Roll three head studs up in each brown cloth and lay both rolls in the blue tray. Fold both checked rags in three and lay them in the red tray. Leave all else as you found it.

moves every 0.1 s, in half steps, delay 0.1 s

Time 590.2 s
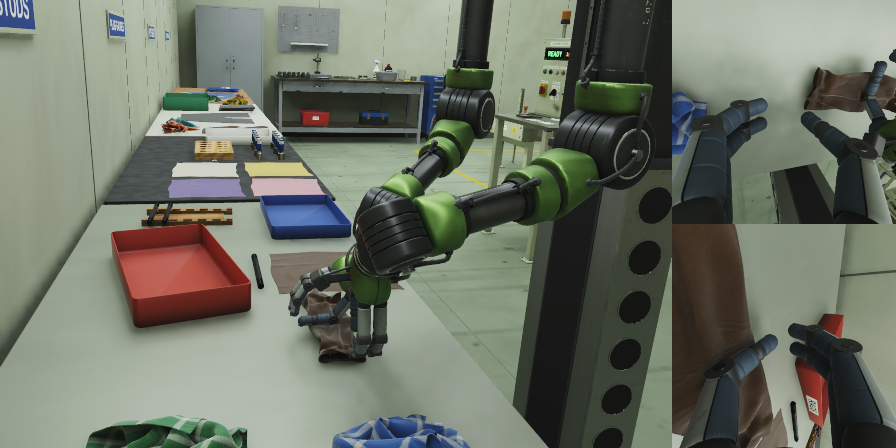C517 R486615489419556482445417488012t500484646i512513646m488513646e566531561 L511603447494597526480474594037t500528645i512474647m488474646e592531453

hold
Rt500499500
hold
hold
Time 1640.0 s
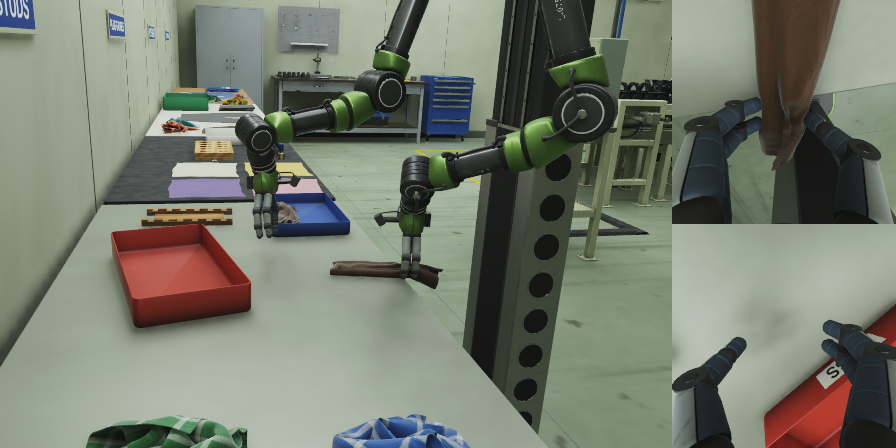C517 R461607585512596475491476403084t500448645i512550647m488550647e525525623 L544621568500600499502501600045t500531645i512468647m488470646e610524514

R493498489503468497500 L512500521499480502500
R493496489503468497500 L512500521500480500500t500497500
R495498490505468497500 L511500523500480500500
R495498490503468499500 L511500525500480500500
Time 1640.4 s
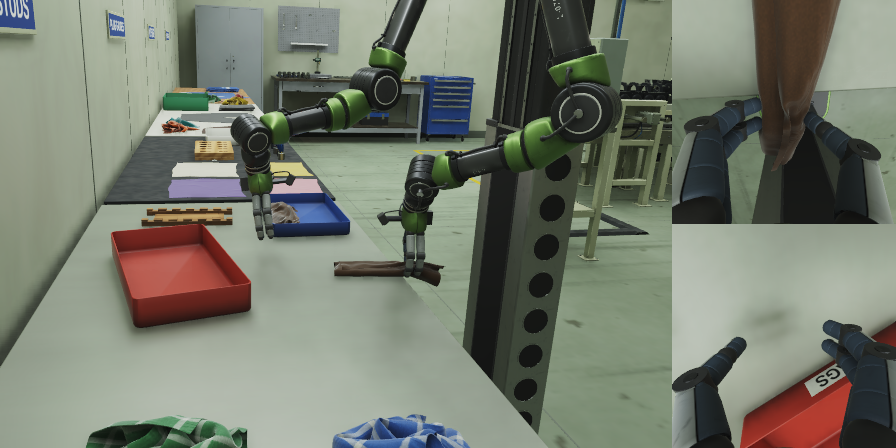C517 R460607584517596479505478403084t500448645i512550647m488550647e522524621 L545621571500600499492501600044t500531645i512468647m488470646e609523510

R494498492503472499500 L510500522502484501500
R497498495503478499500 L509500518502488501500
R499498497 L506500513502492501500
hold
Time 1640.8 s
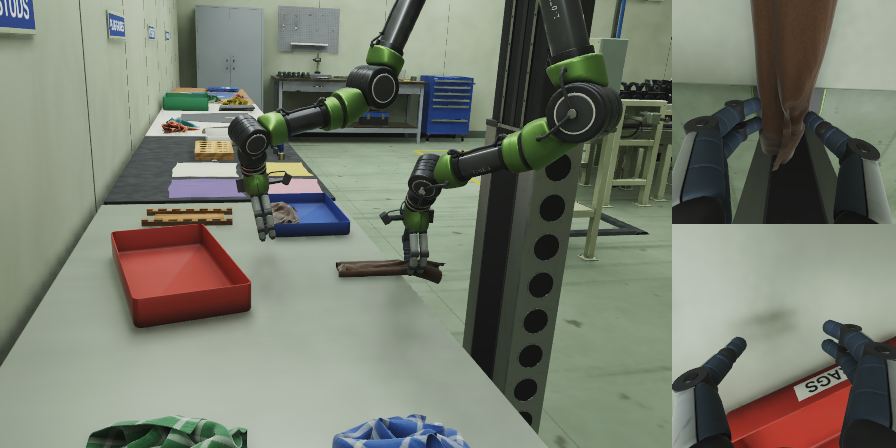C517 R459607582521596483519479404084t500448645i512550647m488550647e520523619 L546621574500600499484501599044t500530645i512468647m488470646e606523507

hold
R502498501500498500500
hold
hold
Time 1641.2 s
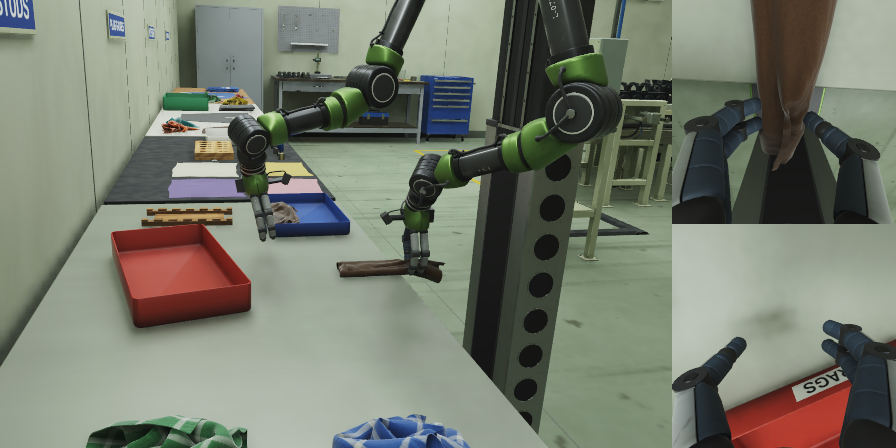C517 R459607582522596484521480404084t500448645i512550647m488550647e520522618 L546621574500600500482500598044t500530645i512468647m488470646e606523506

hold
Li500504499m500502500
Lt500501500i500501499m500499500
Lt500508500i500495499m500493500
Lt500512500i500491500m500489500
Lt500511500i500491500m500490500
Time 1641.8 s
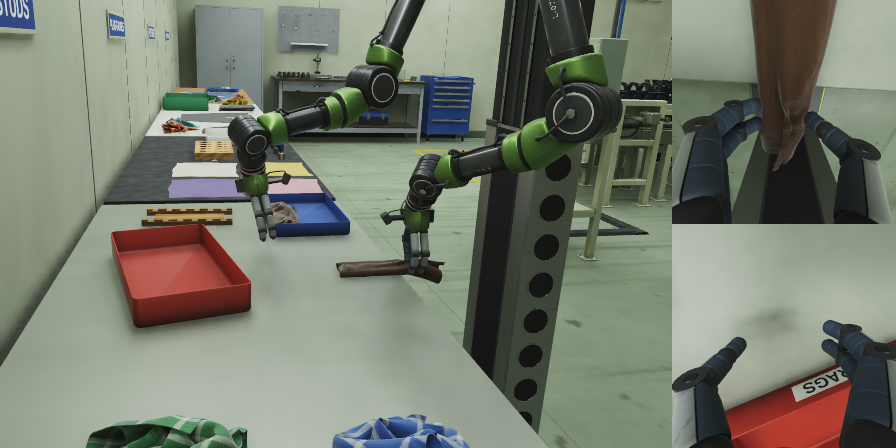C517 R459607582522596484521480404084t500448645i512550647m488550647e520522618 L546621574500600500482500598051t500535645i512466646m488467646e606523506

hold
hold
hold
hold
hold
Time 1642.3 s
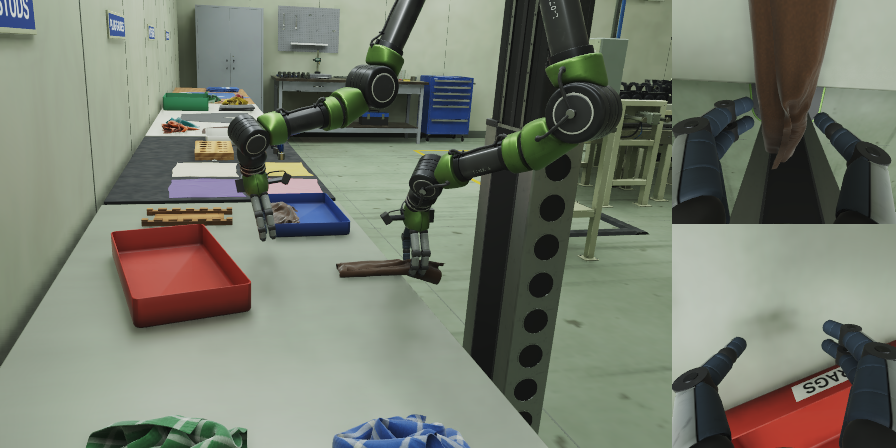C517 R459607582522596484521480404084t500448645i512550647m488550647e520522618 L546621574500600500482500598067t500543645i512459646m488459646e606523506

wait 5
L502504501
L502508501
L502514501498498499500
L502518501
L502520501498496499500
